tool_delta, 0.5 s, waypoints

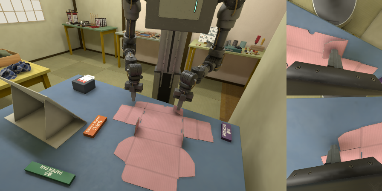R -34 553 789, -1 100 -5, 97 0 -25, 0. L 256 549 711, -8 100 -5, 97 7 -25, 0. Base. Camera 586, 3 55 83, 100 -6 0

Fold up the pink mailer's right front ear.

R499500518502500500500 L499499504500500500500 B500500500
